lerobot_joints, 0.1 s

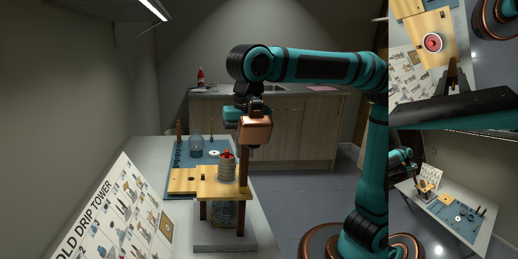R joints -33 3 82 0 95 -69, 579 338 299, -1 0 -100, -98 -21 1, 19. Camera 586 912 562, 20 -92 -33, -98 -21 -2
{"j1.pos": -33.1, "j2.pos": 2.9, "j3.pos": 82.0, "j4.pos": -0.1, "j5.pos": 95.3, "j6.pos": -69.2, "grip.pos": 18}

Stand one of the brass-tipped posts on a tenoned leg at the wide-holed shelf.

{"j1.pos": -33.1, "j2.pos": 2.8, "j3.pos": 82.4, "j4.pos": -0.1, "j5.pos": 95.0, "j6.pos": -69.3, "grip.pos": 10}
